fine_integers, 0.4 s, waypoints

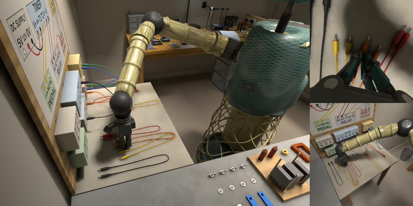R 876 -233 18, 0 0 -100, -41 -91 0, 10. Base. Camera 1171 255 676, -56 -57 -61, -73 69 3
87608,-23287,1753,30698,-6640,53,993,0,0,0

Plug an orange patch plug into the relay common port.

87081,-24082,5466,30596,-6758,103,0,-6,1,-4
